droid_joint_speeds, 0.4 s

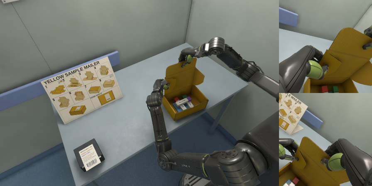R joints 78 13 -46 91 42 -93 47, 579 -5 1064, 14 18 -97, 97 17 17, 0, tips 16 42 123, 20 55 125, 3 51 124, -12 46 121, -27 50 109. L joints 36 21 -13 97 62 -64 46, 575 81 954, 2 -89 -46, -100 -1 -1, 0, tips 15 -47 119, 20 -61 124, 4 -62 124, -13 -62 122, -28 -62 109. Torso joints 339. Base. Camera 38 557 1687, 59 -30 -75, -50 -87 -5

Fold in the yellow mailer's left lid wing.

[0.00, 0.00, 0.00, 0.00, 0.00, 0.00, 0.00, 1.00, -0.004, 0.000, 0.002, 0.001, -0.002, -0.002, 0.000, 0.002, 0.003, 0.000, 0.000, 0.000, 0.000, 0.000, 0.000, -0.02, 0.02, 0.02, 0.02, 0.02, -0.01, 0.00, 1.00, 0.001, 0.002, 0.003, 0.000, 0.000, 0.000, 0.000, 0.000, 0.000, 0.000, 0.000, 0.000, 0.000, 0.000, 0.000, 0.000, 0.000, 0.000, 0.000]
